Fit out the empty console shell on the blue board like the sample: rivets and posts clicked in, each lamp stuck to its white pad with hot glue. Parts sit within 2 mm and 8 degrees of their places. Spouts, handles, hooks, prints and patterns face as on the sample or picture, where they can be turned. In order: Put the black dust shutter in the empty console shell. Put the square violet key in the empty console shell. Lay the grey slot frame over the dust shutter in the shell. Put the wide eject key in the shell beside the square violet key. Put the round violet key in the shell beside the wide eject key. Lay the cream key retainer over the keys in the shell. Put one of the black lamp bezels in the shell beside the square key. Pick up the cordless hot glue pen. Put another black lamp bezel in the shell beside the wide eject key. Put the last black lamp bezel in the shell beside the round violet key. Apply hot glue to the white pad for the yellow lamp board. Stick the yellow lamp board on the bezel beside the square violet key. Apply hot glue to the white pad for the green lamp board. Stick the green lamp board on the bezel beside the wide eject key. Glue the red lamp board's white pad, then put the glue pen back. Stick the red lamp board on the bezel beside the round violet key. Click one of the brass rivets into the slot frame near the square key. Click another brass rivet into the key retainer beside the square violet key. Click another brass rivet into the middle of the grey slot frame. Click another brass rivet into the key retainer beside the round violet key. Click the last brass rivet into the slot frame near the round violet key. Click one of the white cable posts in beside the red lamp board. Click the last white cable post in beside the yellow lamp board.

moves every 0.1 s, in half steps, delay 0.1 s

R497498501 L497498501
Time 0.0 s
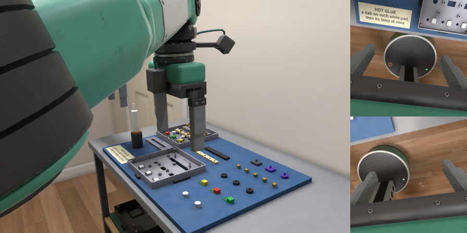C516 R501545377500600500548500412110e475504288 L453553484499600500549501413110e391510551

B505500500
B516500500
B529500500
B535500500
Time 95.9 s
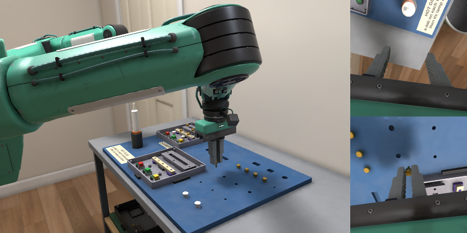C516 R520594455499600500414500449011e516505368 L448557529499600499422499437060e366513571

R431500532
R450504522
R470508513
R485506505
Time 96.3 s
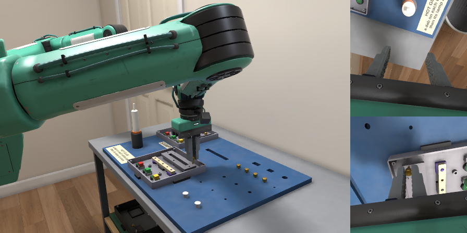C516 R507595461499600500414499449011e516505374 L448557529499600499422499437060e366513571

hold
R499498497501500498500
hold
hold
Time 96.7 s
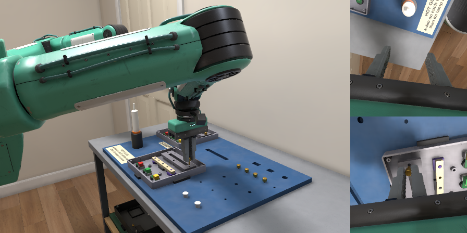C516 R506595462500600500414500449011e516505375 L448557529499600499422499437060e366513571

hold
R499498497
R500498496
hold
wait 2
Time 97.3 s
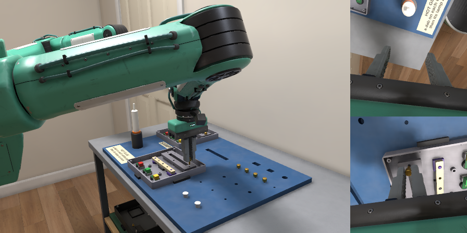C516 R506595462500600500414500449011e516505374 L448557529499600499422499437060e366513571

R499502497
R499506497
R499508497
R498508499502500501500
R498508499
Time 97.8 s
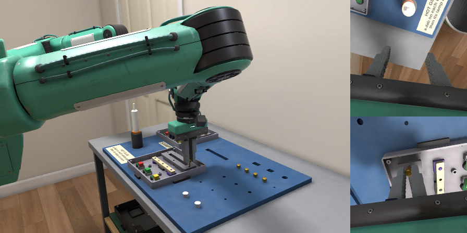C516 R506597461500600500414500449011e516506375 L448557529499600499422499437060e366513571

R499510497
R499510497
R499510497
R499508497
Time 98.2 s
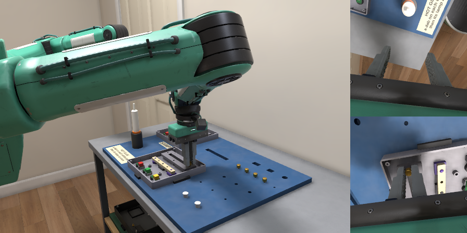C516 R506599461499600501414500449011e516507375 L448557529499600499422499437060e366513571

R499510497
R499510497
R499514497
R499516497 L501498498
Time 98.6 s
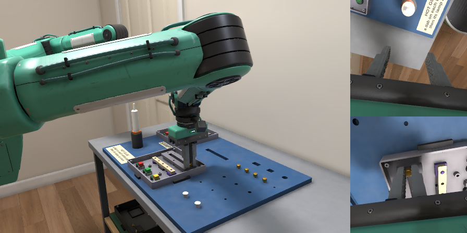C516 R506600461500600501414500449011e516508375 L448556528499600499422499437060e366513571

R499516497
hold
hold
R499506497e499498506
R499500497500502500510
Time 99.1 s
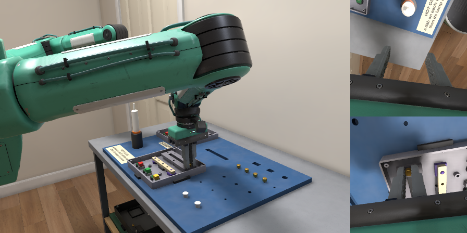C516 R506600461499600501414500449011e516508375 L448557528499600499422499437060e366513571

R499498497500502500505
R499498497500500500500
hold
R499494497
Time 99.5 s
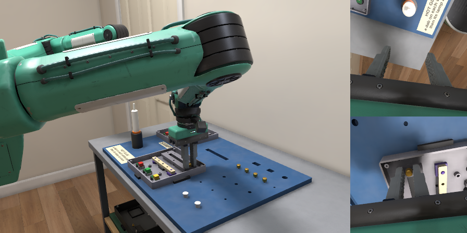C516 R506600461499600501414500449016e516507375 L448556529499600499422499437060e366513571

R502478497
R510462494500500500510
R539462483
R570472471
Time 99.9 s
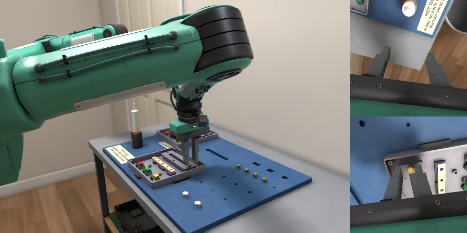C516 R510594460499600501414500449026e516505372 L448556529499600499422499437060e366513571

R592484461
R601494457
R604500456
R606500457e502510480
